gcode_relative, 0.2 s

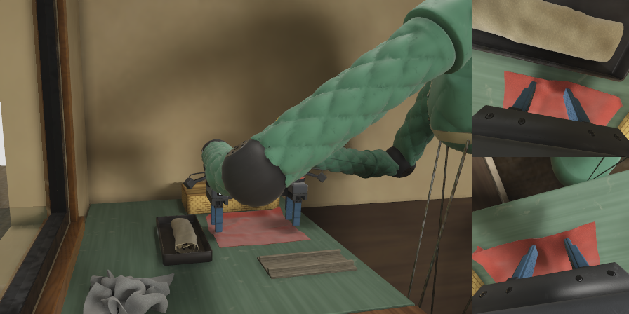R 537 -46 34, 1 1 -100, -61 79 0, 54. L 721 102 35, 0 0 -100, 61 -79 1, 54. Base. Camera 140 1219 467, 42 -89 -18, -91 -42 1

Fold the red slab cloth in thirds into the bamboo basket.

T1 G91 G1 X-0.2 Y1.0 Z-10.1 A0.0 B0.5 C0.0 S53.5
T2 G91 G1 X-0.8 Y0.2 Z-10.8
